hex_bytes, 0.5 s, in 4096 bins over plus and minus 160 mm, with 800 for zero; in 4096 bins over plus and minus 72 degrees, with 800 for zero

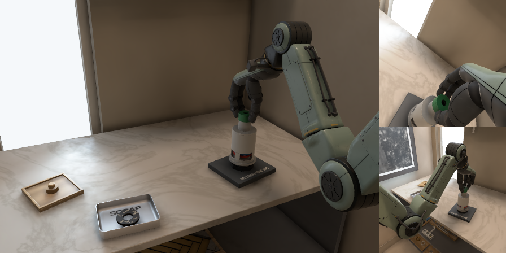R 159 364 896, 0 100 0, -46 0 89, 30, tips 15 31 148, 32 79 149, 8 82 150, -13 50 69. Base. Camera 550, 0 41 91, 100 -1 0

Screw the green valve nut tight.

8028078007FE7FB97CDEF8147E481A80080980C8008008007FF81C7F3800800800
